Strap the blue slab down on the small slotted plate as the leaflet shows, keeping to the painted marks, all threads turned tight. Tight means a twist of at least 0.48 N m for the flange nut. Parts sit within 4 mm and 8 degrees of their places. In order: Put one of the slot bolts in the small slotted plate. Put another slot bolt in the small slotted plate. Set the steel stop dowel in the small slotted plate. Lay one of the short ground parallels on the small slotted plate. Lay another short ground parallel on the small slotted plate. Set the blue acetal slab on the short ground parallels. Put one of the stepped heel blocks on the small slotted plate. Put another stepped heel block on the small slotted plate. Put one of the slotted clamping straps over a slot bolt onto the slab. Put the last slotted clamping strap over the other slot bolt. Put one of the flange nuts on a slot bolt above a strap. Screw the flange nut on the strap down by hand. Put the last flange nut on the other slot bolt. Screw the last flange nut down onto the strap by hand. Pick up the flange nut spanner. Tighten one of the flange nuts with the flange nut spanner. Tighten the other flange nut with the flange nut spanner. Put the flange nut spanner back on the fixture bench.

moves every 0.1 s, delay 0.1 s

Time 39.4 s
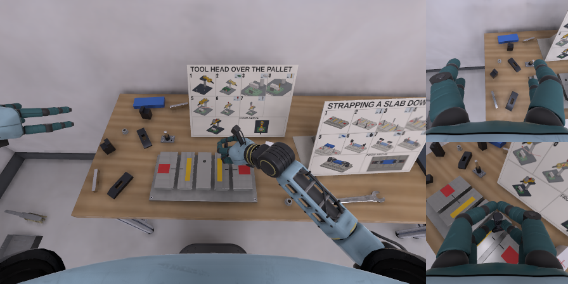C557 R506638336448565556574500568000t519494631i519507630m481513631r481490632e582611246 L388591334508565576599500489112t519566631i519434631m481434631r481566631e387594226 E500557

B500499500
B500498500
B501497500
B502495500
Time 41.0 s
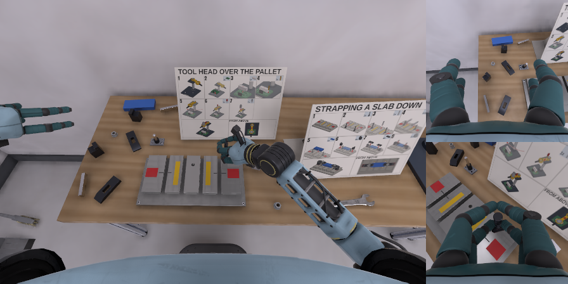C557 R506638336448565556574500568000t519494631i519507630m481513631r481490632e582611246 L388591334508565576599500489112t519566631i519434631m481434631r481566631e387594226 E500557

B503492500
B502492499
B502494499
B502495500
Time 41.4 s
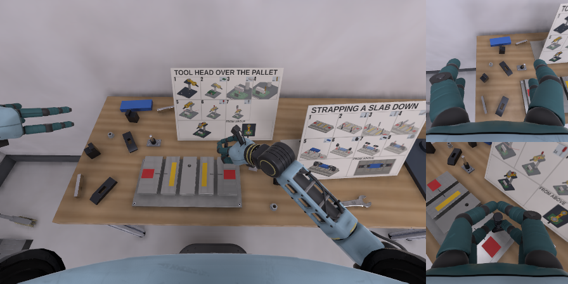C557 R506638336448565556574500568000t519494631i519507630m481513631r481490632e583611246 L388591334508565576599500489112t519566631i519434631m481434631r481566631e387594226 E500557

B502496500
L500500499
hold
B500499500
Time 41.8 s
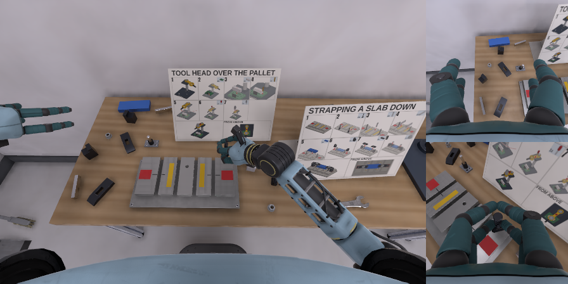C557 R506638336448565556574500568000t519494631i519507630m481513631r481490632e582611246 L388591334508565576599500489112t519566631i519434631m481434631r481566631e387594226 E500557

B501496500
B502493500
B503491500
B504489499
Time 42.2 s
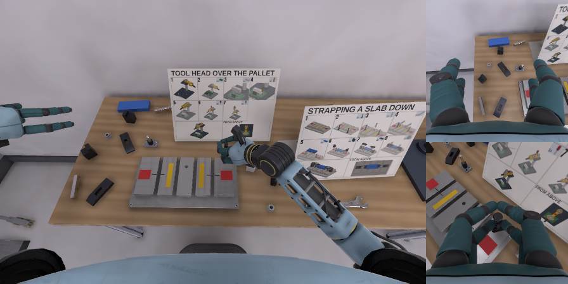C557 R507637336448565556574500568000t519494631i519507630m481513631r481490632e583611246 L388591334508564576599500489112t519566631i519434631m481434631r481566631e388594226 E500557

B505487499
B505486499
B505485500
B505484499
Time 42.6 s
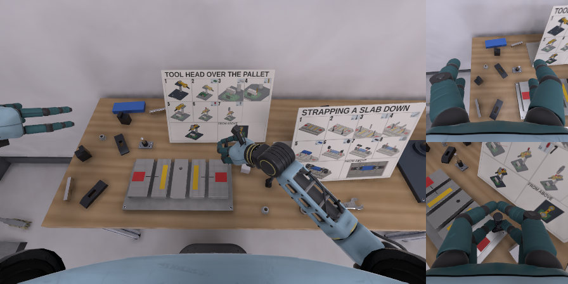C557 R506638336448565556574500568000t519494631i519507630m481513631r481490632e583611246 L388591334508565576599500489112t519566631i519434631m481434631r481566631e388594226 E500557

B506484499
B506484499
B505485500
B504487499
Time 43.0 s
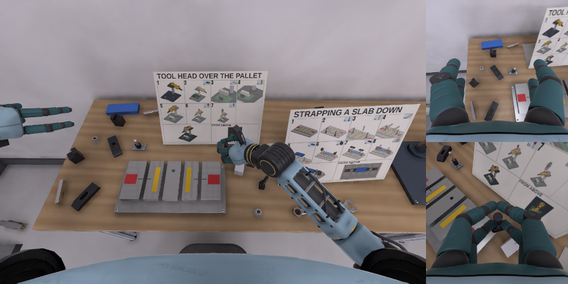C557 R506638336448565556574500568000t519494631i519507630m481513631r481490632e583611246 L388591334508565576599500489112t519566631i519434631m481434631r481566631e388594226 E500557

B504489499
B503491499
B502493500
hold
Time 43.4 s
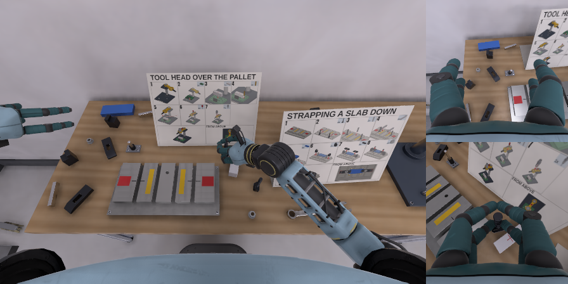C557 R506638336448565556574500568000t519494631i519507630m481513631r481490632e582611246 L388591334508564576599500489112t519566631i519434631m481434631r481566631e387594226 E500557

hold
hold
hold
R497500494500498500500
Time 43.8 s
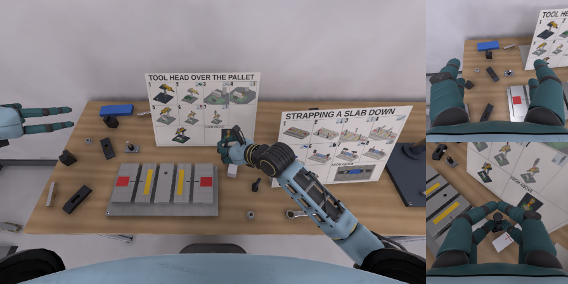C557 R506637336448565556574500568000t519494631i519507630m481513631r481490632e582611246 L388591334508564576599500489112t519566631i519434631m481434631r481566631e387594226 E500557

R493500487500496500500
R486500476500492500500
R479500466500488500500
R471501456500484500500
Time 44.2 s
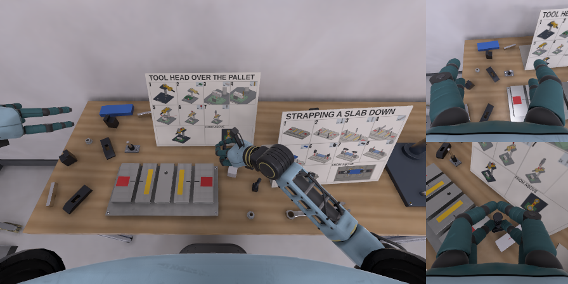C557 R503638332446565553570500571000t519494631i519507630m481513631r481490632e583611244 L388591334508565576599500489112t519566631i519434631m481434631r481566631e387594226 E500557

R466501448500481500500
R462501443500479500500
R461501440500478500500
R460502439500478500500
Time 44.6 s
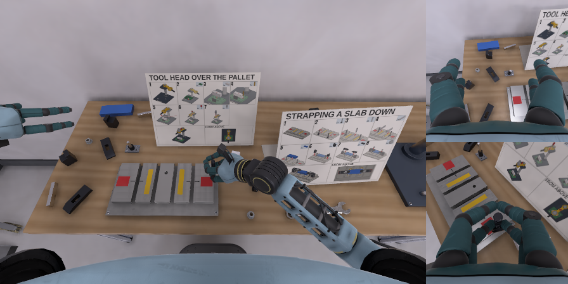C557 R492638316436565541554500584000t519494631i519507630m481513631r481490632e583611241 L388591334508564576599500489112t519566631i519434631m481434631r481566631e387594226 E500557

R461502440500478500500
R465508447500480500500
R472516456499484500500
R481527470499489500500e497501501
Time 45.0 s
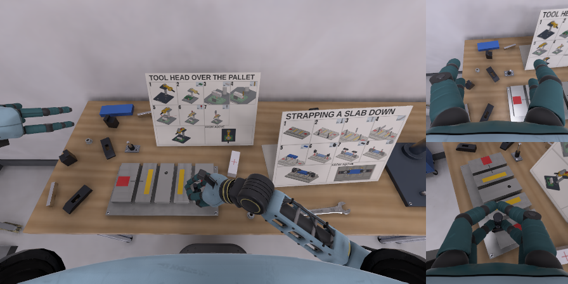C557 R479640297429565526534499594000t519494631i519507630m481513631r481490632e581612240 L388591334508564576599500489112t519566631i519434631m481434631r481566631e387594226 E500557

R490534482
R497534492
R500528497
R501518499500499500500
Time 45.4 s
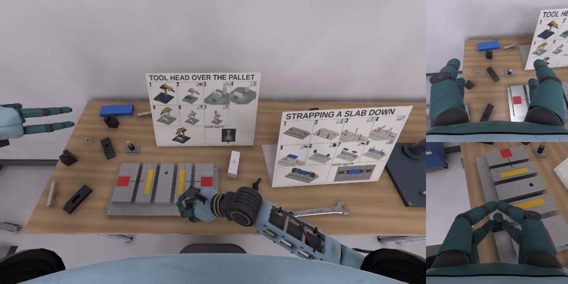C557 R475650291427565520527500596000t519494631i519507630m481513631r481490632e580613240 L388591334508564576599500489112t519566631i519434631m481434631r481566631e387594226 E500557

hold
hold
hold
hold
